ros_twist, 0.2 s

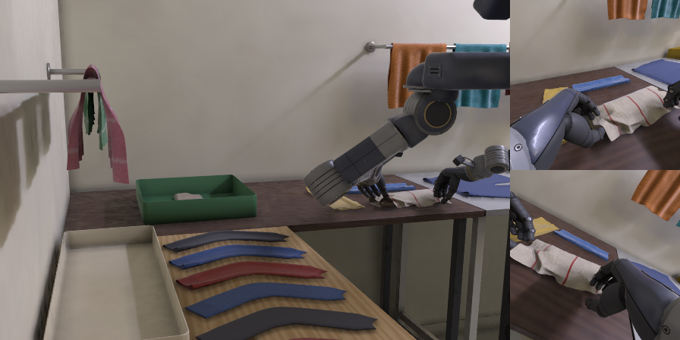R 447 -80 32, 32 24 -92, 95 0 33, 23, tips 15 28 125, 21 65 125, 4 66 125, -12 66 122, -28 68 109. L 473 115 47, 21 -57 -79, -97 1 -26, 22, tips 15 -28 124, 21 -66 125, 4 -65 125, -12 -66 122, -28 -68 109. Base. Camera -1135 972 468, 95 -25 -19, -26 -97 0

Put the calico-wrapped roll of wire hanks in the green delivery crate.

right_twist: {linear: {x: -0.015, y: -0.004, z: 0.016}, angular: {x: 0.04, y: 0.07, z: 0.00}}
right_gripper: {position: 0.023}
right_thumb: {thumb_x: 0.000, thumb_y: 0.000, thumb_z: 0.000}
right_index: {index_x: 0.000, index_y: 0.000, index_z: 0.000}
right_middle: {middle_x: 0.000, middle_y: 0.000, middle_z: 0.000}
right_ring: {ring_x: 0.000, ring_y: 0.000, ring_z: 0.000}
right_little: {little_x: 0.000, little_y: 0.000, little_z: 0.000}
left_twist: {linear: {x: 0.001, y: 0.025, z: 0.020}, angular: {x: 0.01, y: 0.06, z: 0.00}}
left_gripper: {position: 0.023}
left_thumb: {thumb_x: 0.000, thumb_y: 0.000, thumb_z: 0.000}
left_index: {index_x: 0.000, index_y: 0.000, index_z: 0.000}
left_middle: {middle_x: 0.000, middle_y: 0.000, middle_z: 0.000}
left_ring: {ring_x: 0.000, ring_y: 0.000, ring_z: 0.000}
left_little: {little_x: 0.000, little_y: 0.000, little_z: 0.000}
cmd_vel: {linear: {x: 0.000, y: 0.000}, angular: {z: 0.00}}
